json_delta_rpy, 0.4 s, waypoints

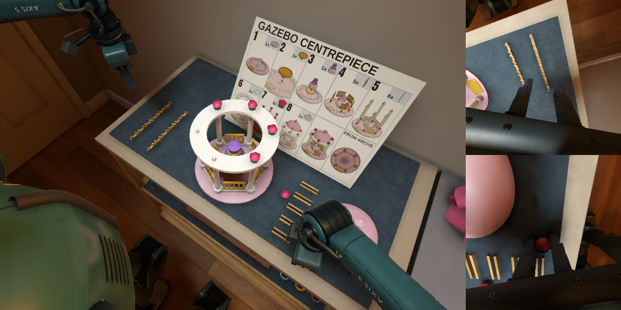R 366 -268 22, 2 0 -100, -96 -26 -1, 22. L 436 306 180, 0 -1 -100, 50 87 -1, 34. Base. Camera 168 -213 647, 43 30 -85, 57 -82 0

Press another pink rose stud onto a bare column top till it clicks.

{"right": {"position": {"x": -11.6, "y": 98.0, "z": 124.4}, "rotation": {"roll": 0.0, "pitch": 0.6, "yaw": 10.9}, "grip": 0.15}, "left": {"position": {"x": 0.2, "y": 0.0, "z": -0.1}}, "base": {"forward": -0.1, "left": 0.0, "turn_left": 0.0}}
